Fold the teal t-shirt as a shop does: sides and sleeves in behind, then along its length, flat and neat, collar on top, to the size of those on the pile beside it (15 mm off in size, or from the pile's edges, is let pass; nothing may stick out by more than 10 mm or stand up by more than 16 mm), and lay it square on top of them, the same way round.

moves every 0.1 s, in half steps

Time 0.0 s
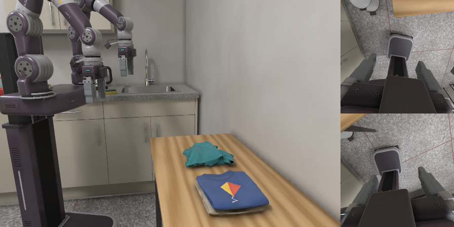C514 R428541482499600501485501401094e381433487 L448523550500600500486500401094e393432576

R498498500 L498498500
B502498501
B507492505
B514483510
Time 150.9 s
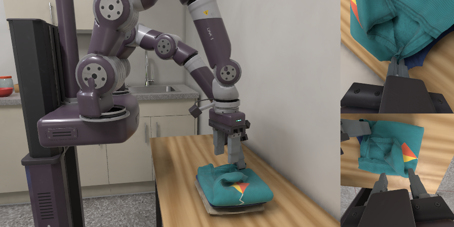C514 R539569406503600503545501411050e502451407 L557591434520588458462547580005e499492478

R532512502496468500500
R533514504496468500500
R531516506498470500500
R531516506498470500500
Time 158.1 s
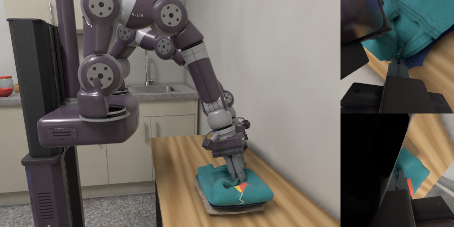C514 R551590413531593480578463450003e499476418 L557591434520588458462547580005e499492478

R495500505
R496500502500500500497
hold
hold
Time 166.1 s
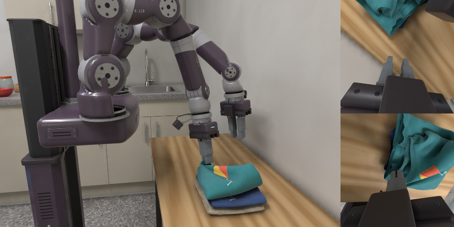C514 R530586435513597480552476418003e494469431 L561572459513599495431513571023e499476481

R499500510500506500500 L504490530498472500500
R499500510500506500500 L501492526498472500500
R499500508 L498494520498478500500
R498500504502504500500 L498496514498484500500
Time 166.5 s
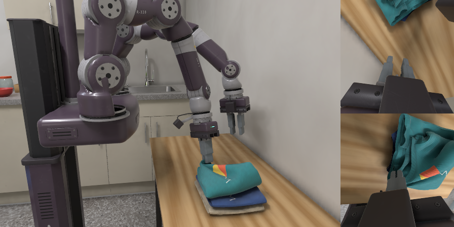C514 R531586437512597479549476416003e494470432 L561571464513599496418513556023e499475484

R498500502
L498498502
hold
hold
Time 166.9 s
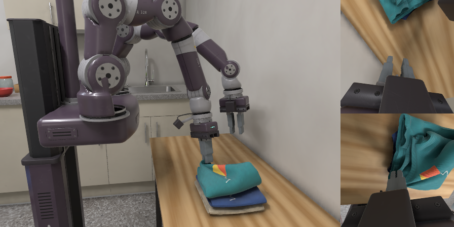C514 R531586438512597480548477415003e495470432 L561570465513599496416514553023e499474484

R496502500496500497500
R494508501493500495500
R494510503491500495500
R494510501491500495500
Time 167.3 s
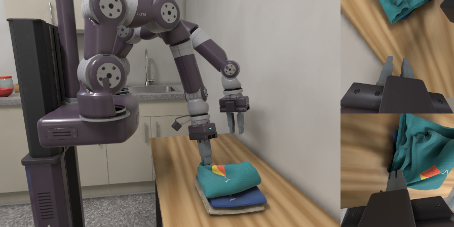C514 R530588438515596475547471417003e494472434 L561570465513599496416513553023e499474484

hold
R498500500
hold
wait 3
R496500500
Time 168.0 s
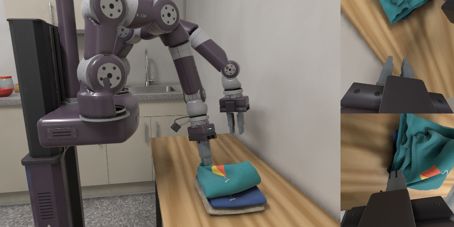C514 R530589438516595474547469417003e493473435 L561570465513599496416513553023e499474484

hold
hold
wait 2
R498498500500500500517
R496498502
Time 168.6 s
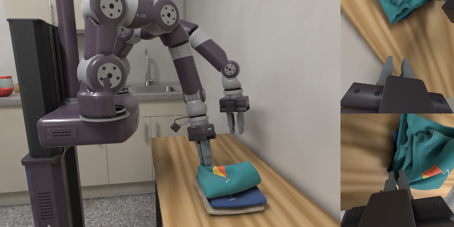C514 R530589438516595474547469417020e493473435 L561570465513599496416513553023e499474484

hold
R496498502
R496498502
R496498502
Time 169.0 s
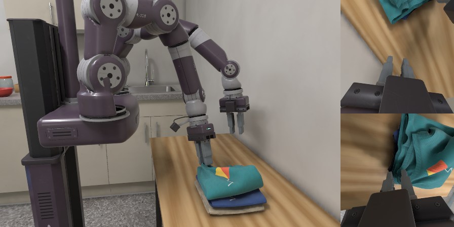C514 R529589438516595474547469417020e493473435 L561570465513599496416513553023e499474484

R496498502
hold
hold
hold
R493496511502500502500
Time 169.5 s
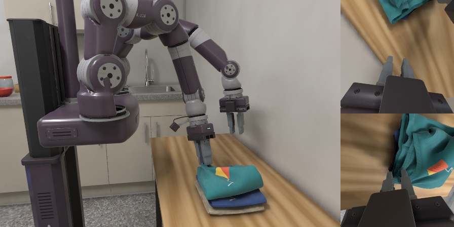C514 R529589438516595474547469417020e493473435 L561570465513599496416513553023e499474484

R488494520506500503500
R483488522511502505500
R482478518513504506500
R483460510515508508500
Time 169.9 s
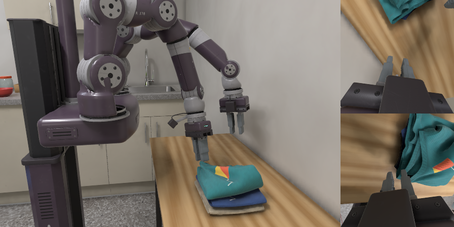C514 R526586443512597480547476415020e492470435 L561570465513599496416513553023e499474484

R486446502515512508500
R485448492513514506500
R486456484511514505500
R486462469510512503500
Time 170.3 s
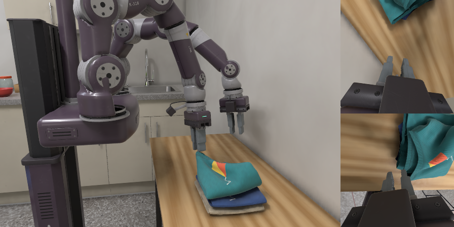C514 R523576441507599489540487409020e488460429 L561570465513599496416513553023e499474484

R486464455508512503500
R487468445508512503500
R489472439506514503500
R491478439506514503500
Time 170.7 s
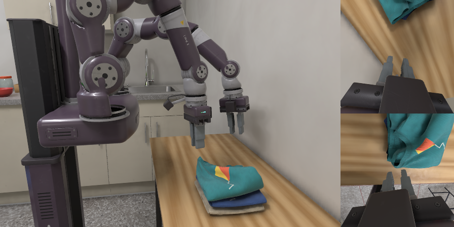C514 R521570431504600496532494405020e484454420 L561570465513599496416513553023e499474484

R491484441506512503500
R493486442504510503500
R493488444504510503500
R495490444504510503500
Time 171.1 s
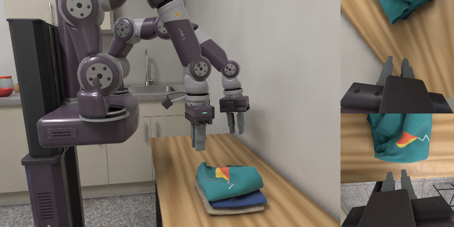C514 R520567419502600501524500403020e482451413 L561570465513599496416514553023e499474484

R495492444503508506500
R497494442503508506500
R497494442502510504500
R497496446502510502500
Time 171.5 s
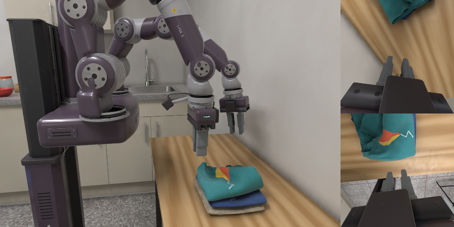C514 R520566407499600505518505402020e482450407 L561570465513599496416514553023e499474484

R498496452502508504500
R499498462
R499498474500504502500
R498500486
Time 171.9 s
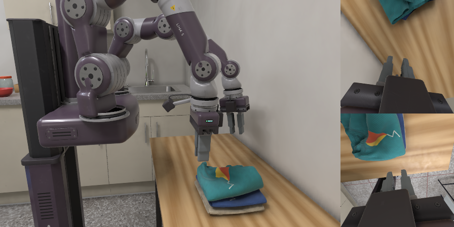C514 R520565399498600507513508401020e483451403 L561570465513599496416513553023e499474484

hold
hold
hold
L498498496500494500518
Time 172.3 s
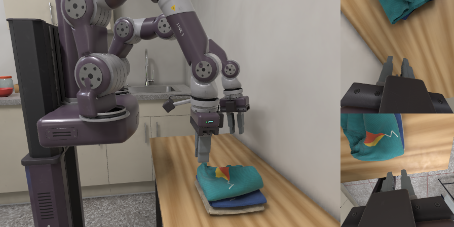C514 R520565398497600507513507401020e483451403 L561570465513599496416513553023e499474484

L497498490500486500500
L494500485500478500500
L494500481502472498500
L493502475502466498500
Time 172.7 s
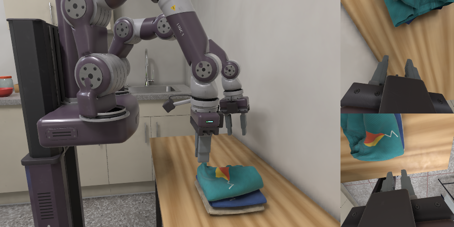C514 R520565398497600507513507401020e483451403 L561571462514599498410514541041e498475482

L492502471500462498500
L492504471500460498500
L492504471502462498500
L490504471502462498500
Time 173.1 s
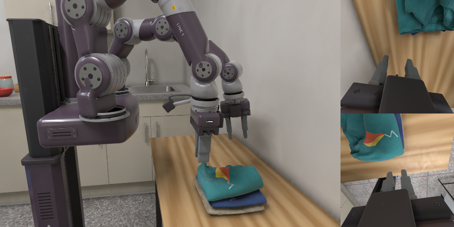C514 R520565398497600507513507401020e483451403 L560572455515599504402515514041e498477477

L490504471500460498500
L490504471500460498500
L493504473500462496500
L491506473501462494500
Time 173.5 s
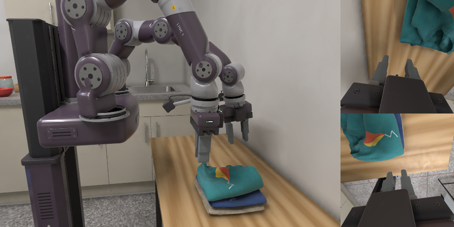C514 R520565398497600507513507401020e483451403 L558573449516598508402517486041e498479472

L490506471501462492500
L490508471501462492500
L490508471501462492500
Re498500500 L491508473501460492500e503510471
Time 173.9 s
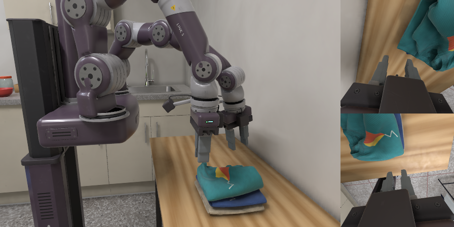C514 R520565398497600507513507401020e483451403 L557575443518597515411522460041e497483466

Re496502500 L491508473501460492500e504506469
Re496502500 L491510473501462492500e502512469
L491512473501464492500
L491510473499466492500
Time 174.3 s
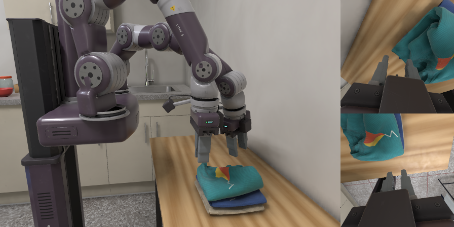C514 R520566398497600507513507401020e483451403 L556577437519596521428528437041e497486460

L489508479499468492500
L492506485499476494500
L495504489500484496500
L495502495500492498500
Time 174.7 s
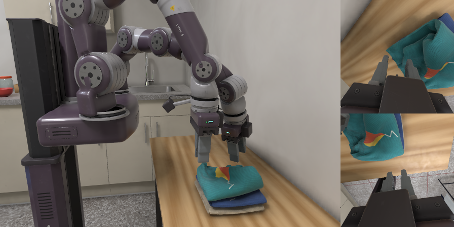C514 R520565398497600507513507401020e483451403 L554579433519595524442531425041e497490456

hold
Le507490493
hold
hold
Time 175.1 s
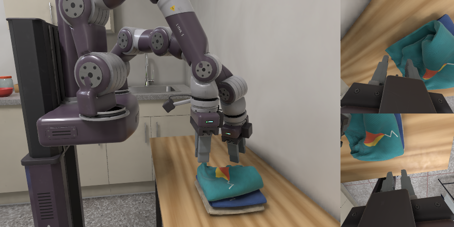C514 R520565398497600507513507401020e483451403 L554579432519595525443531424041e497489456

L494502501500500500496
L490508501500498500500
L488514499
L486520500498496500500
